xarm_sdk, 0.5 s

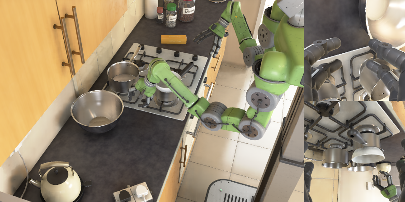R 411 -401 222, 43 48 -76, -74 67 0, 126, tips 18 -74 147, 18 74 146, -18 74 146, -18 -74 146. L 628 79 188, 45 -5 -89, 89 -6 46, 38, tips 18 27 147, 18 -27 146, -18 -27 146, -18 27 146. Camera 166 1191 1316, 24 -69 -69, -94 -33 0
right.set_servo_cartesian([410.8, -400.9, 221.5, 180.0, 40.2, -131.9])
right.set_gripper_position(850)
right.move_thumb(18.0, -73.9, 146.9)
right.move_index(18.4, 74.1, 146.4)
right.move_middle(-18.4, 73.9, 146.4)
right.move_ring(-18.4, -74.1, 146.4)
left.set_servo_cartesian([627.8, 78.9, 187.5, 152.9, 0.9, 85.9])
left.set_gripper_position(257)
left.move_thumb(18.2, 27.2, 146.7)
left.move_index(18.4, -26.9, 146.3)
left.move_middle(-18.4, -26.7, 146.3)
left.move_ring(-18.4, 27.1, 146.3)

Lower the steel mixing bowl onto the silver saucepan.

right.set_servo_cartesian([410.7, -400.7, 221.6, 179.9, 40.1, -131.9])
right.move_thumb(18.0, -75.0, 146.9)
right.move_index(18.4, 74.3, 146.3)
right.move_middle(-18.4, 73.7, 146.3)
right.move_ring(-18.4, -74.0, 146.5)
left.set_servo_cartesian([679.4, 150.8, 159.0, 145.6, -0.1, 82.1])
left.set_gripper_position(256)
left.move_thumb(18.1, 27.2, 146.7)
left.move_index(18.4, -26.8, 146.3)
left.move_middle(-18.4, -27.0, 146.1)
left.move_ring(-18.4, 27.0, 146.3)
